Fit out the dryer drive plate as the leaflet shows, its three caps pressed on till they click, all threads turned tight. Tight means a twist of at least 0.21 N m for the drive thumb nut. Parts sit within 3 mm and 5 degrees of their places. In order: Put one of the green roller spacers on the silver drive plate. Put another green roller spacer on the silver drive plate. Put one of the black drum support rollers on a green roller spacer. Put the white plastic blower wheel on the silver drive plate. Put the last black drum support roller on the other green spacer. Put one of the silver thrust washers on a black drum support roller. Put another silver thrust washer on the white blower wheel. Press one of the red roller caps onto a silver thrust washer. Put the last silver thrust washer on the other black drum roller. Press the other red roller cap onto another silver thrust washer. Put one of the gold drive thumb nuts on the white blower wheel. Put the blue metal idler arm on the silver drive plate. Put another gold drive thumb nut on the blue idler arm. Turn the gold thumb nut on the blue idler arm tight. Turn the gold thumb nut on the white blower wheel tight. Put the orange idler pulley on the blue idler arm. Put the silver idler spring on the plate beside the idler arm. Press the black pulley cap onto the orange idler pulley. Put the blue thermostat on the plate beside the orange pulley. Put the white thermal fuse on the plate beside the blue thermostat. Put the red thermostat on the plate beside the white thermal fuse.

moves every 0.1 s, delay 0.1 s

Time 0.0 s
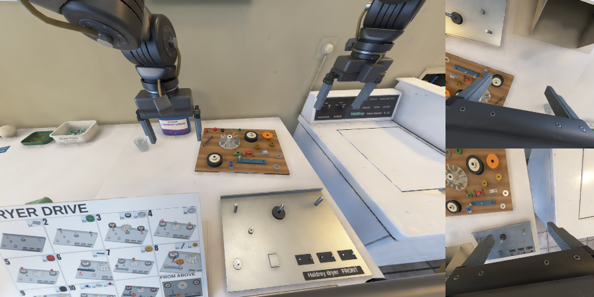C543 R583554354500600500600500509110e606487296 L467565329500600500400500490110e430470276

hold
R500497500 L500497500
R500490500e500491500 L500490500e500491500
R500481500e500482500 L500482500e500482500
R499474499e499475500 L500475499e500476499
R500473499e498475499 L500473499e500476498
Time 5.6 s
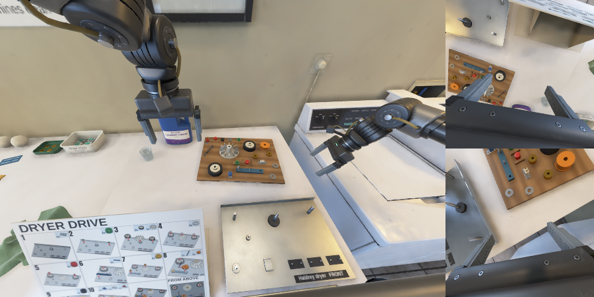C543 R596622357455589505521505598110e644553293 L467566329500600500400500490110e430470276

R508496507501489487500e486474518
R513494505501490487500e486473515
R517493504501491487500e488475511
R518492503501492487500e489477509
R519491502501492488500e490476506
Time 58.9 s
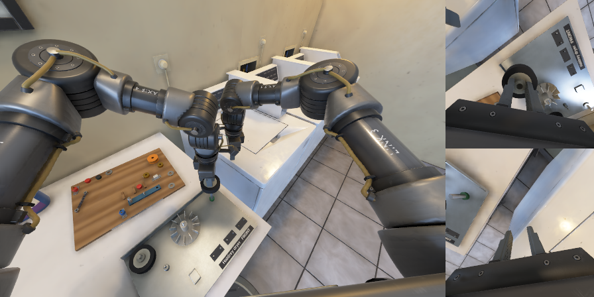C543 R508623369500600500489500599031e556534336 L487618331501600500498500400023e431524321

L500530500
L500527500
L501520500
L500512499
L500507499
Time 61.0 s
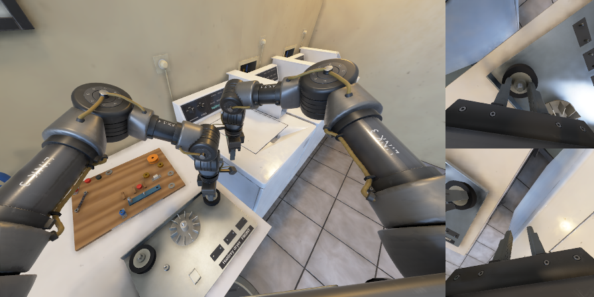C543 R508623369500600500489500599031e556534336 L487642331500600500498500400033e434542325

L497475501500500500513
L483470506
L465475511
L450491516
L442507518e455500494
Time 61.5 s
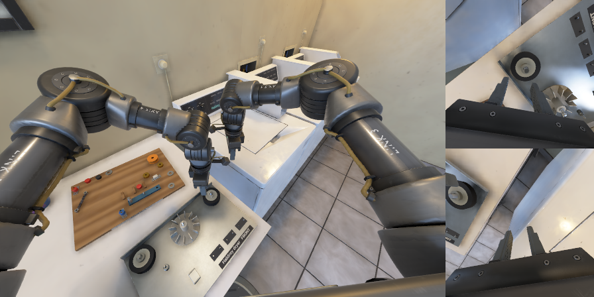C543 R508623369500600500489500599031e556534336 L480632333500600500498500400046e426535323

L441519519e456506493
L442522520e458511492
L445523518
L447521517
L458515514
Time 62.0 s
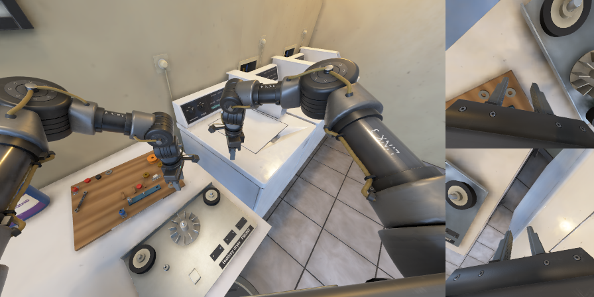C543 R508623369500600500489500599031e556534335 L452639342500600500498500400046e405538319

L470510510
L485504505
L495501502
hold
hold
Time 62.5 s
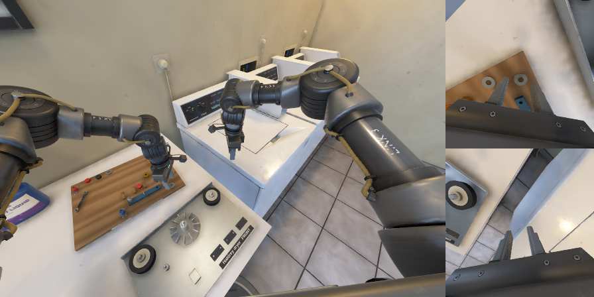C543 R508623369500600500489500599031e556534336 L439644346500600500498500400046e397541317

hold
L501506499
L502512498
L502513498
L501510499
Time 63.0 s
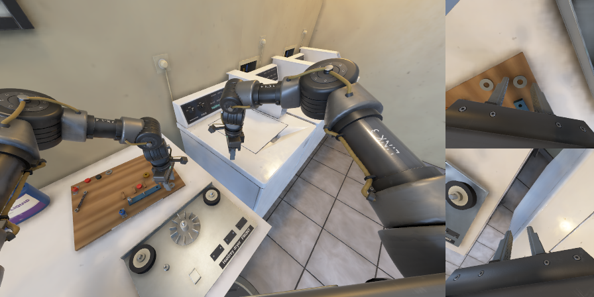C543 R508623369500600500489500599031e556534336 L439647346500600500498500400046e397542317

L500505500
hold
L500500500
L500500500500500500477
hold
hold
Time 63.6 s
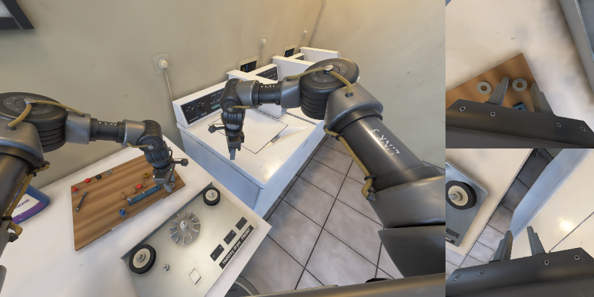C543 R508623369500600500489500599031e556534336 L439649346500600500498500400046e398544318

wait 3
L500500500500500500494
hold
hold
L504489498
L510479496
L525470492
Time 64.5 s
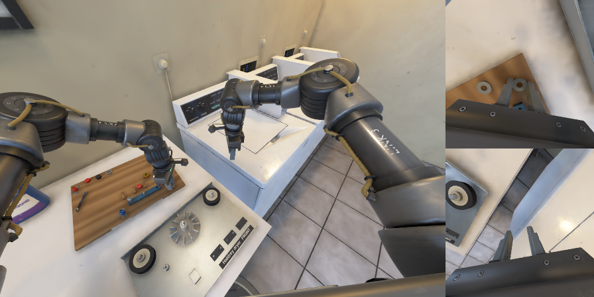C543 R508623369500600500489500599031e556534335 L440648346500600500498500400027e398544318

L539469487
L550470483
L554475482e538481508
L555478482
L555480482
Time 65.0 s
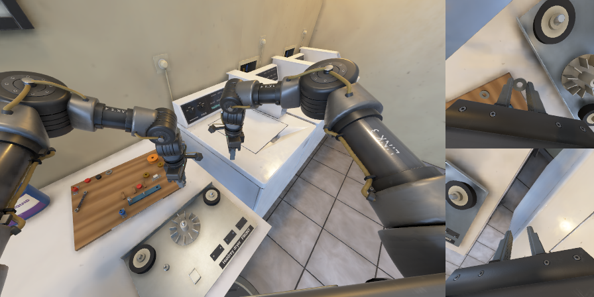C543 R508623369500600500489500599031e556534336 L458634340500600500498500400027e409534320

L553481482
L549482483
L539484487
L527489491
L513494495
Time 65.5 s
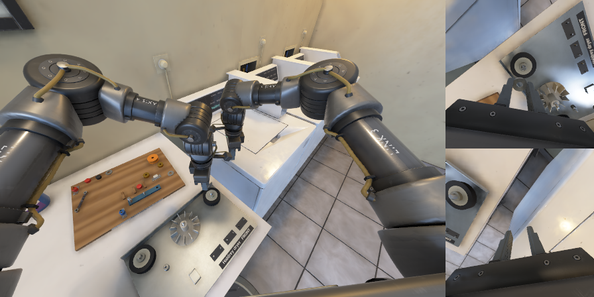C543 R508623369500600500489500599031e556534336 L483625332500600500498500400027e429529322

hold
L500500500
hold
hold
L500513500
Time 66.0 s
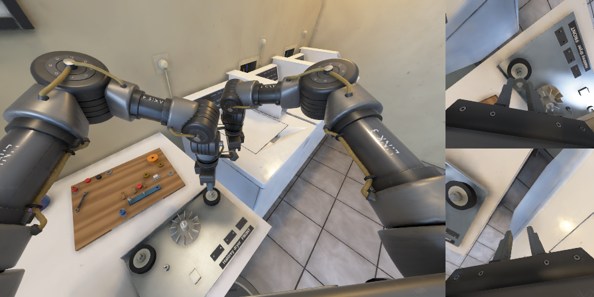C543 R509623369500600500489500599031e556534336 L487623331500600500498500400027e432528322

L500526500
L499532500501500500500
L499527501
L500518501
L501511500
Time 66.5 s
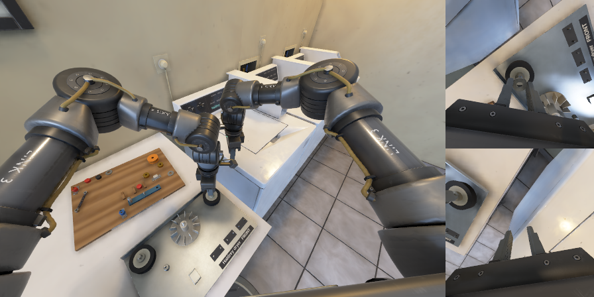C543 R508623369500600500489500599031e556534335 L487633331500600500498500400027e433536324

L500507500
L500507499
L500507500
L500507500
L500505500
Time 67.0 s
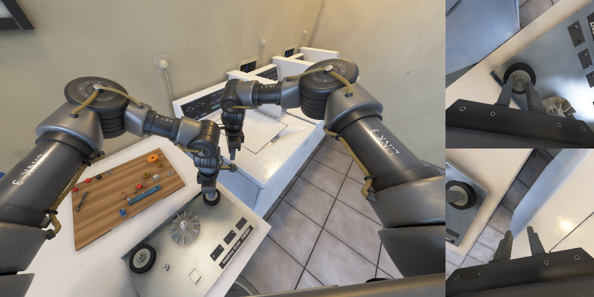C543 R508623369500600500489500599031e556534336 L487639331500600501498501400027e434540324

hold
hold
L500501500500500500512
hold
hold
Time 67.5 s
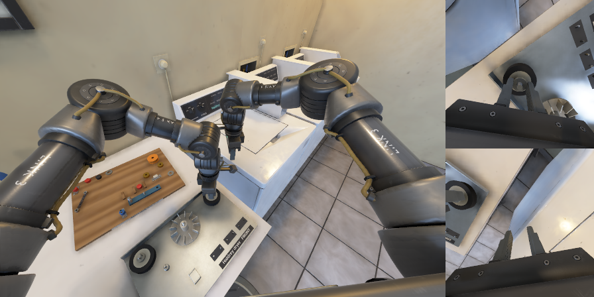C543 R508623369500600500489500599031e556534336 L487640331500600501498501400030e434540325

hold
L499492500500500500507
L497480500
L485473504500498500500
L465477510500494500500e465478494
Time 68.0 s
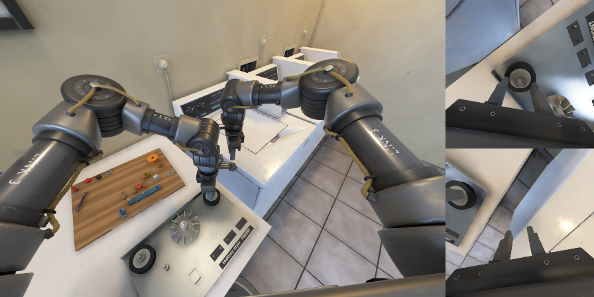C543 R508623369500600500489500599031e556534335 L486635331500600501498501400046e433538324

L447486514500492500500
L438494516499491500500
L436500517499491500500
L435503518500491500500
L436505517500491500500
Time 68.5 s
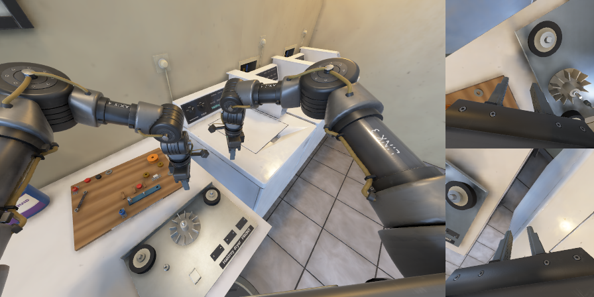C543 R509623369500600500489500599031e556533335 L459630338500600500512500401046e411532320

L437505517500491500500
L436507517500491500500
L436507517500491500500e464503483
L437508517500491501500
L437507517500491501500
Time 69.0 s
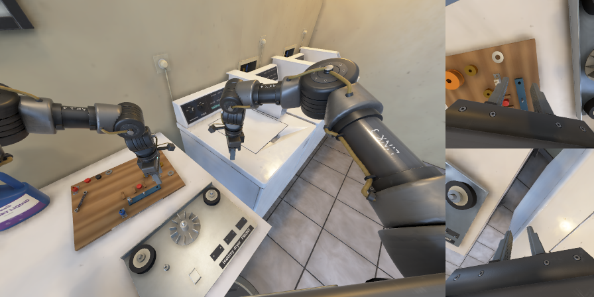C543 R509623369500600500489500599031e556534336 L427634346501600500528500404046e388535311

L438509516500491500500
L437508517501491500500e475514485
L437509517500491500500e480516488
L437508517500491501500
L438509517500491501500e492516496
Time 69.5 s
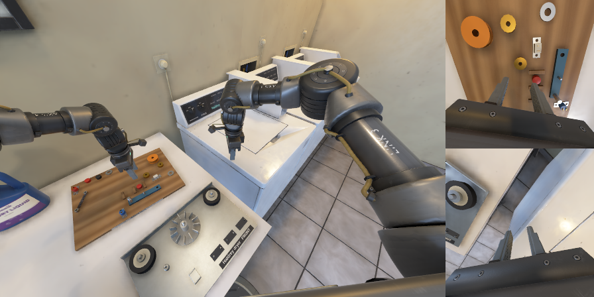C543 R509623369500600500489500599031e556534336 L399637354501600500541500409046e376540304

L438509517501491501500e496519499
L438509517500491500500
L439509517500491500500
L448508515500492501500
L461506511501494501500e521527516
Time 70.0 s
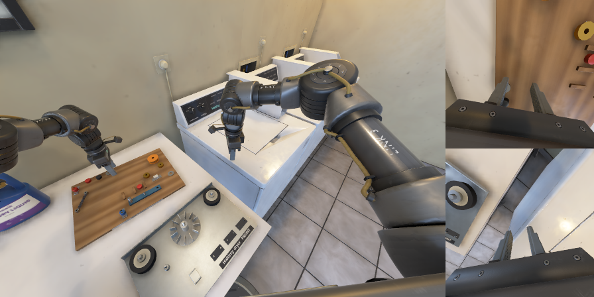C543 R509624369500600500489500599031e556534336 L368642362501600499555499416046e376549306

L477503508501497501500e518521512
hold
L498499502
hold
hold
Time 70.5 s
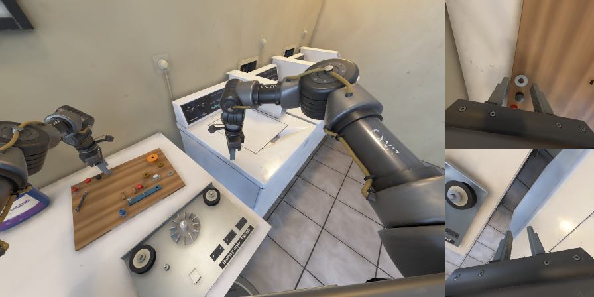C543 R508623369500600500489500599031e556534335 L356644365500600500559500419046e383557310

L501507499
L501513497500499500500
L501515496
L500511498
L500506500
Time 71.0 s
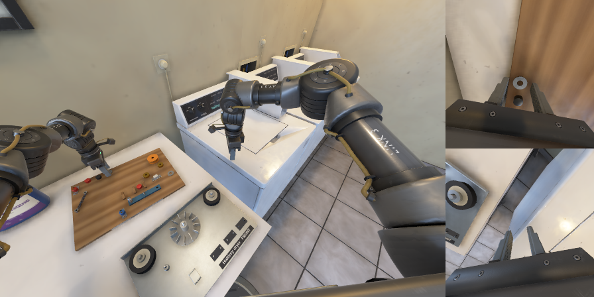C543 R508623369500600500489500599031e556534336 L357648364500600500560500420046e382559310

hold
L501500500
L501500499500500500477
hold
hold
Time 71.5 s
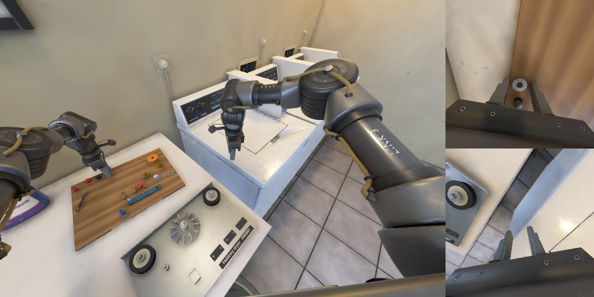C543 R508623369500600500489500599031e556534336 L357649364500600500560500420037e382560310

hold
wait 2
L501486500500501500490
L504473497
L518469489500504500500
L533472479500508500500
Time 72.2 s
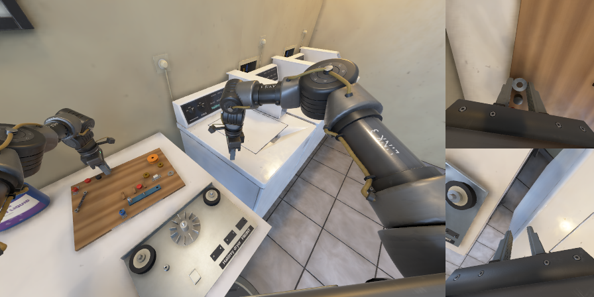C543 R509623369500600500489500599031e556534335 L357645364500600500559500419029e380555308

L545477473500511500500
L552482468500511500500
L557487466499512499500
L559490465499512499500
L560492464499512499500e496489494
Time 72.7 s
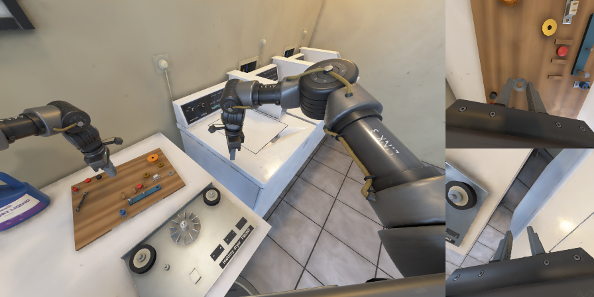C543 R509623369500600500489500599031e556534336 L379634351499600501545501411029e365544295

L559493464499512500500e503483500
L559493463499512500500e507485505
L560494463499512499500e512490510
L560494463499512499500
L560495463499512499500
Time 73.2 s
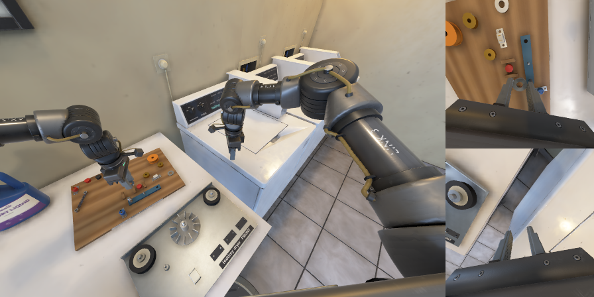C543 R508623369500600500489500599031e556534336 L407630334499600501526501403029e367537295

L561494463499512500500
L560495464499512500500
L561495463499512500500e546491531
L560494463499512500500e553489531
L558493464498512500500e559489529
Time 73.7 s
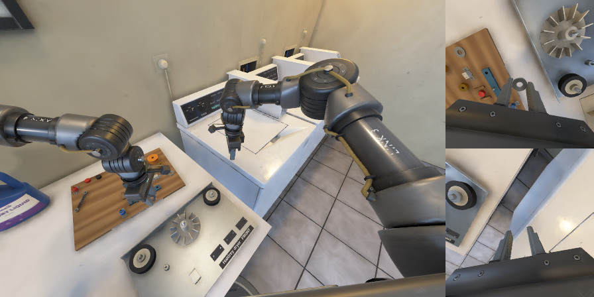C543 R509623369500600500489500599031e556534336 L437627316499600501505501400029e382534308

L557493465498512500500e562491527
L549494470499510499500e559492519
L537495477500508499500
L521497487
L509498494
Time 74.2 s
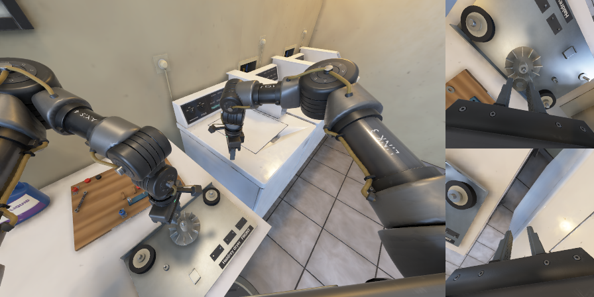C543 R508623369500600500489500599031e556534336 L460624302499600500488500401029e410529319

hold
hold
hold
L501511500
L501521501
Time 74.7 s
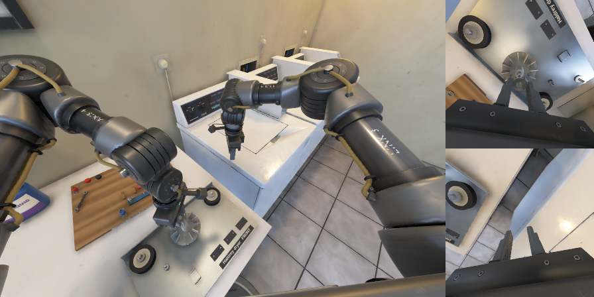C543 R509623369500600500489500599031e556534336 L464623300500600500486500401029e413529320

L500524501
L500519501
L500515500
L500513499
L500511499
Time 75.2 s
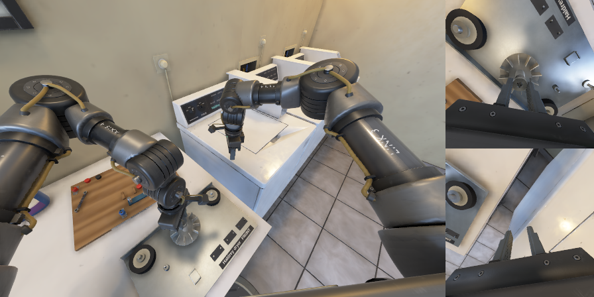C543 R509623369500600500489500599031e556534335 L464633300500600500486500401029e414538322

L500509500
L500506500
L500505500
hold
hold
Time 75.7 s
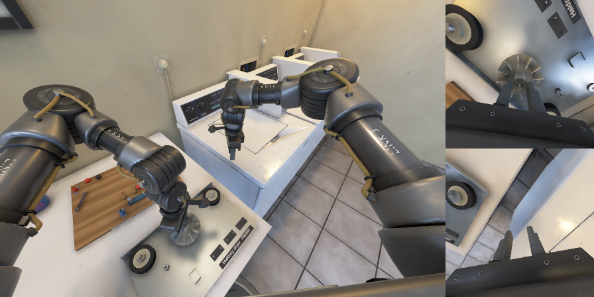C543 R508623369500600500489500599031e556534335 L464637300500600500486500401029e414543323

hold
L500501500499500500510
hold
hold
hold
hold
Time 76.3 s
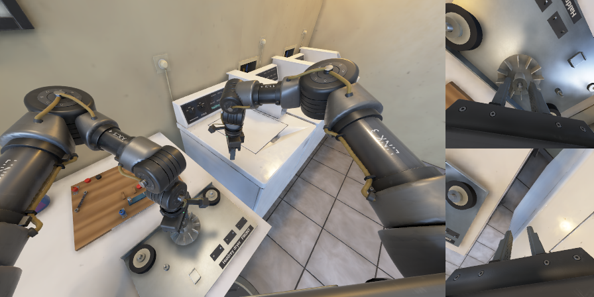C543 R508623369500600500489500599031e556534336 L464637300500600499486499401039e414543323

hold
L500492500
L499479500
L488472505501498500500
L469474513501493501500
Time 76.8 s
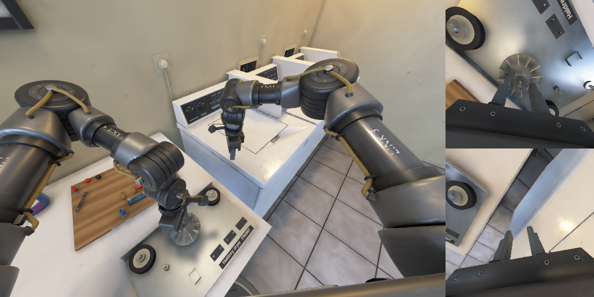C543 R508623369500600500489500599031e556534335 L464632300500600500486500401039e414540322

L451483520500489500500e439482476
L441492525499488500500
L437500526500487500500
L438504526500487500500
L438505526500487501500
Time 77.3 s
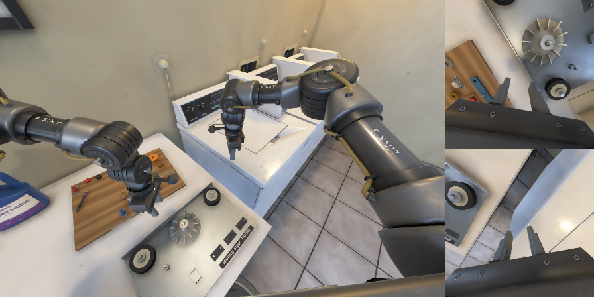C543 R509623369500600500489500599031e557534336 L439627311500600500505500400039e387533310

L439505526500487501500
L439506526500487501500e462506467
L438508526500488500500e470506470
L438508527501488500500
L439508526501487501500
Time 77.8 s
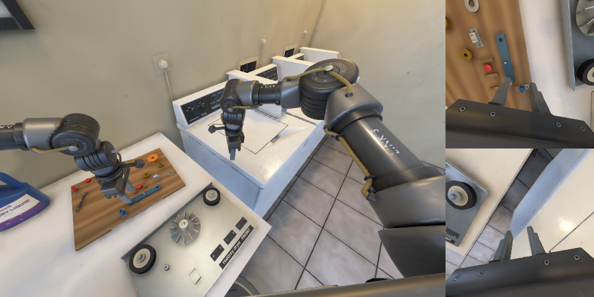C543 R508623369500600500489500599031e556534336 L408630324500600499526499404039e364538293

L439509526501487501500
L439510527500487501500
L439510527501487501500
L439510528501487501500
L440511527501487501500e505506508
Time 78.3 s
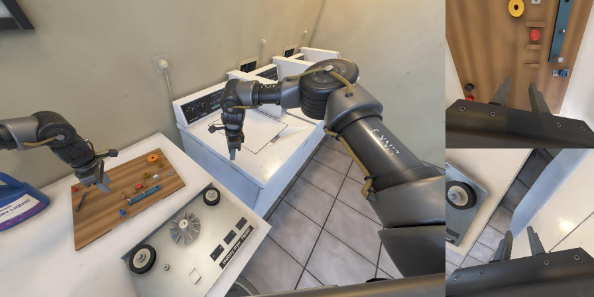C543 R508623369500600500489500599031e556534336 L377635336500600499547499412039e357542285

L441512527500487500500
L442512527501488501500
L446512525501489501500
L452511523501490501500
L463509519500492501500
